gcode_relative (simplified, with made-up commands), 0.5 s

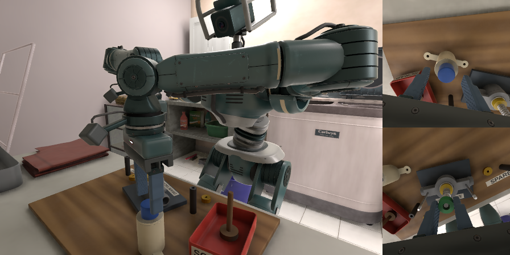R 424 8 957, 0 0 -100, -21 -98 0, 26. L 526 147 919, 0 0 -100, -22 -97 0, 58. Base. Camera 714 437 1125, -70 -68 -23, -70 72 0

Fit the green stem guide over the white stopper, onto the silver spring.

T1 G91 G1 X0.2 Y-0.2 Z-25.0 A0.0 B0.0 C0.0 S41.2
T2 G91 G1 X-0.6 Y-0.7 Z-45.1
